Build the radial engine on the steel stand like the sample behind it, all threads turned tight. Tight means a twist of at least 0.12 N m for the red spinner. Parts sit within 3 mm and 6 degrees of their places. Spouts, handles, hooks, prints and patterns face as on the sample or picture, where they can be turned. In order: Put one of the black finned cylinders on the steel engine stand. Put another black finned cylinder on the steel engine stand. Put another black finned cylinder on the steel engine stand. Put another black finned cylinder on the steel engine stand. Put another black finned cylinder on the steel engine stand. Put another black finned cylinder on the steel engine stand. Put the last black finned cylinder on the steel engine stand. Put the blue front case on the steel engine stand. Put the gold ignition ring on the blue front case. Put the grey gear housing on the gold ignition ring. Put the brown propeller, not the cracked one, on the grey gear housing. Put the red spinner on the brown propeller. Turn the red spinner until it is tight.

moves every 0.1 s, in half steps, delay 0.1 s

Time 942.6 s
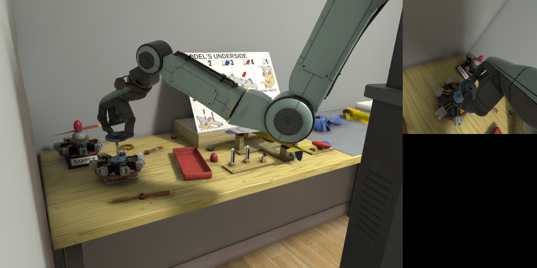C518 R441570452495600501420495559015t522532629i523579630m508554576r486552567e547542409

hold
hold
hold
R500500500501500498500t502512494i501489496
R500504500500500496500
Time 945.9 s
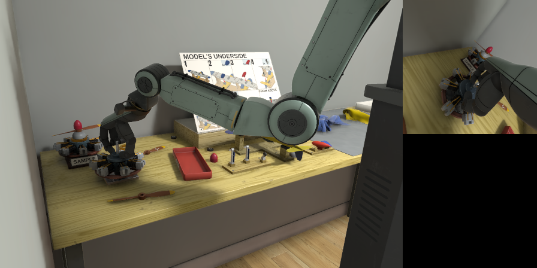C518 R441585452498600501419498559014t523533629i523579631m508554576r486552567e549542409

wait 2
R499510502
R500516500
R500524500
R497530501
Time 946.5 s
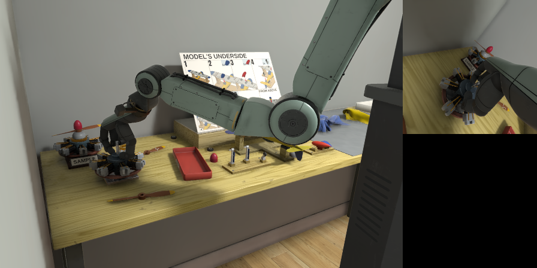C518 R441585452497600501419497559015t523533628i523579630m508554576r486552567e549542409

R497536501t500511497i502488495
R497540501
hold
hold
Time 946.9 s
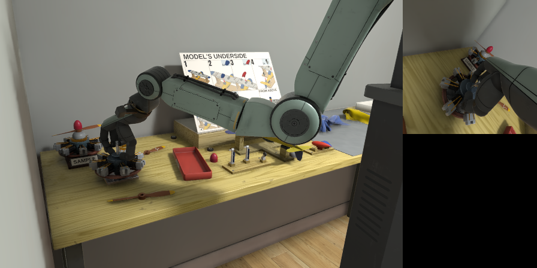C518 R441586452497600501419497559015t522533627i523580629m508554576r486552567e549542409

R499530502
R499520502
R499510502
R500502500501500498500
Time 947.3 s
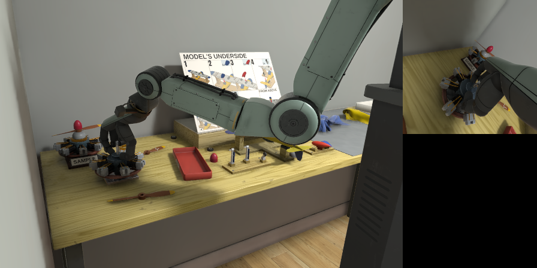C518 R441586452497600501420498559015t522532628i523579629m508554576r486552567e549542409

R500500500
hold
R500502500500500500500
hold
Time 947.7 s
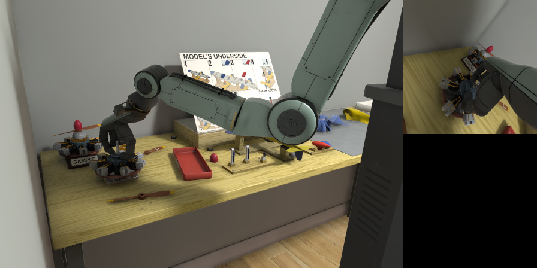C518 R441585452498600501420498559015t522532629i523579630m508554576r486552567e549542409

hold
Rt501506498i501494498
Rt500500499i500499500
Rt500499500i500501500
hold
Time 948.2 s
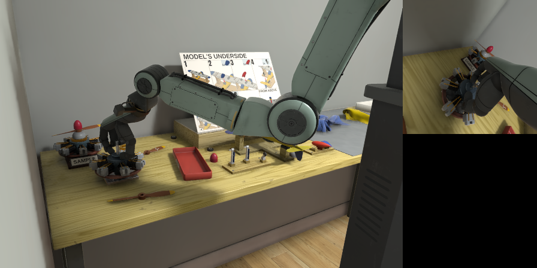C518 R441585452498600501420498559015t522532629i523579630m508554576r486552567e549542409

Rt500498500i500501500
Ri500501500
Rt500494500i499505500m500500501r500500501
Rt500490502i499510500m500500503r500498505
Rt499489502i498512502m500499510r500499506
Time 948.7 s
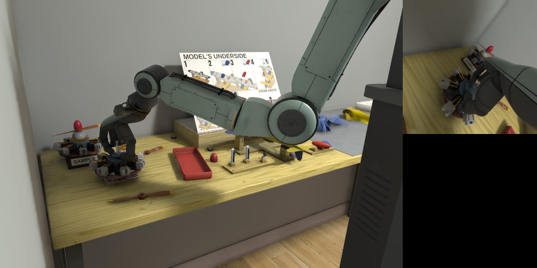C518 R441585452498600501420498559018t522530628i523581630m508554576r486552567e549542409

Rt499491502i498511502m500499508r500499506
Ri499505501m500498511r500499506
Ri500498500m500500510r500498505
Rt501502500m500501505r500498504
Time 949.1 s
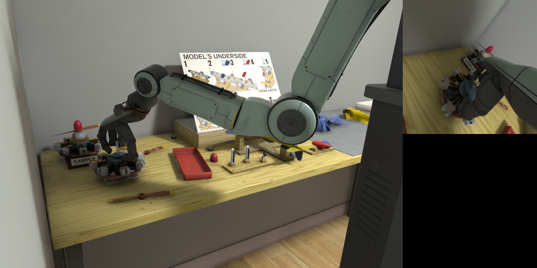C518 R441586452499600501420498559036t521518630i521595631m508552587r487550575e549542409

Rt500504499i500497500m500501499
R500494500i500498500
R499484502t500502500i500499500r500500501
R499478511502500505500t501501500
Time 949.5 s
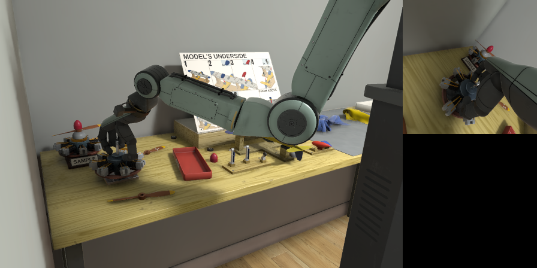C518 R441586452499600501420498559032t521520630i521591631m508553591r487548579e549542409

R499476524504500513500t500501500
R500478540508500520500
R497480555512500526500
R496488570513500527500
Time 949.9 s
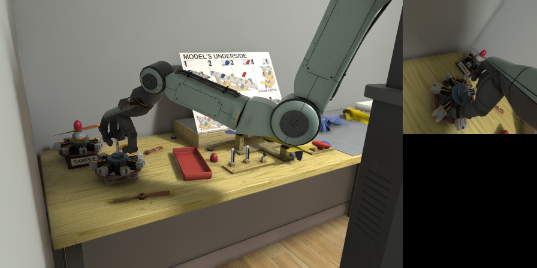C518 R440581456492600503420491559030t522522630i522591631m508553590r487548580e551543409

R491494585513500522500
R488502595511500514500
R487508598506500505500
R484514599504500497500
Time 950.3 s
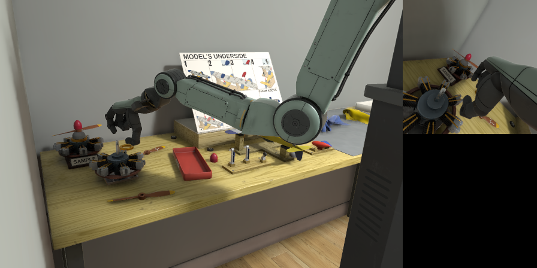C518 R438578475474596513423471557030t521522630i522591631m508552590r487548580e553543412

R483520597499502493500
R485528589496502487500
R487536576490500479500
R487540561486500479500
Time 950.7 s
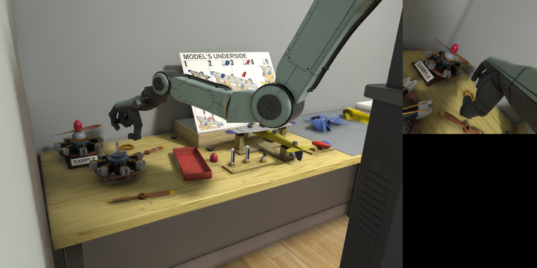C518 R435582494477597513422474557030t521522630i522591631m508552590r487548580e542537425

R490542547488500483500
R494540530493500487500
R498530517496500494500
R501518507
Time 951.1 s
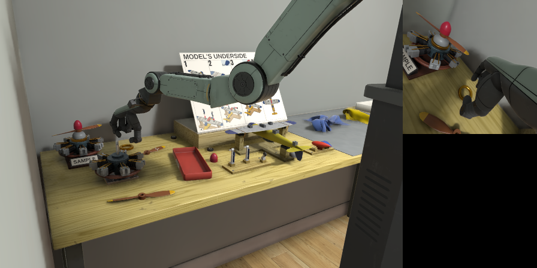C518 R433592506491600504420491559030t521522630i522591631m508553590r487548580e530527437

R501508503
hold
hold
hold
hold
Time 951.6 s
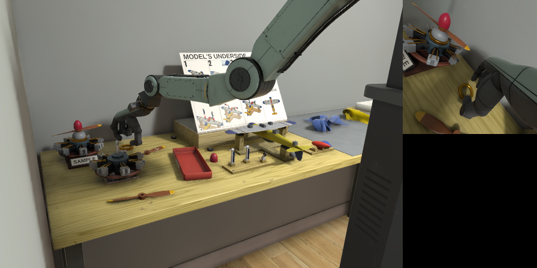C518 R433595508493600503419492559030t521522630i522591631m508552590r487548580e529525438

R498506499501500498500
R498512499500500496500
R498514499
R498512499501502498500
R500512500
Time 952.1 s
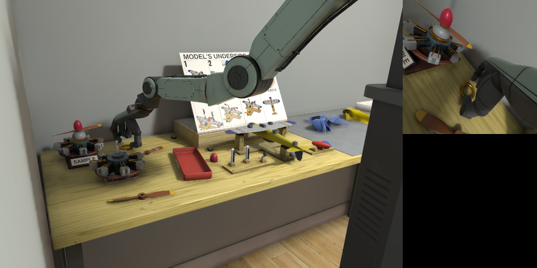C518 R433597508495600503419494559030t521522630i522591631m508553590r487548580e528524439

R500510500
hold
hold
hold
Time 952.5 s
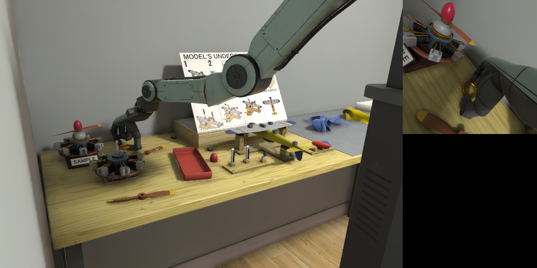C518 R433600508495600503420494559030t521522630i522591631m508552590r487548580e527524439

hold
R502504501t501503499i501496499
R502508501t501505499i501495499
R500506500
Rt500500501i500498499
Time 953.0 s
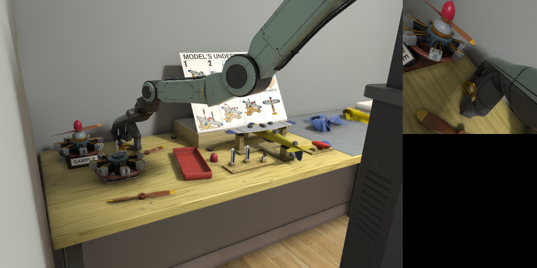C518 R433600508495600503420494559028t522523629i522588631m508552590r487548580e527523439

Rt500502500i500496498m500500498r500501498
Rt501503499i501495499m500500496r500501497
Rr500500497
R501502498t500504499m500500497r500500497
R501492498i501495499m500500498
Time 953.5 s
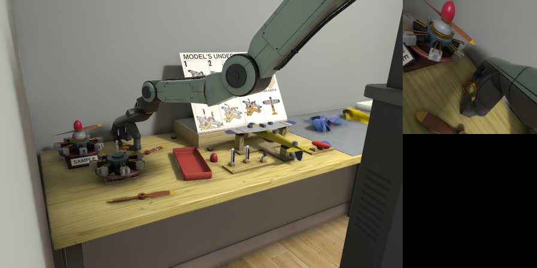C518 R432600508495600503420494559026t522525629i523586630m508553586r487549577e527523439

R502478496t500504499m500500498r500501498
R501456489503500504500t500506498i500493498m500500498r500501498
R504438478504500509500
R509436464509498513500t500507498i501492497m500500498r500500498
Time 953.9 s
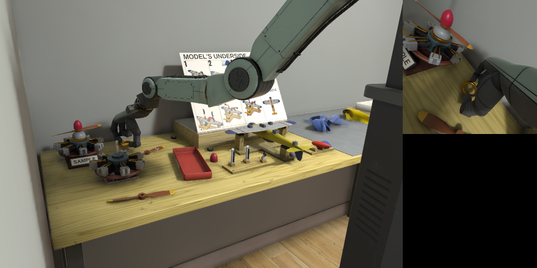C518 R433595507494600504420493559025t522525629i523587631m508553584r487550574e530526437

R510440453512498517500
R511446443513500520500t500507498i501490497m500500498r500500498
R513448428510500521500
R515454411506500519500t500508498i502489497m500500498
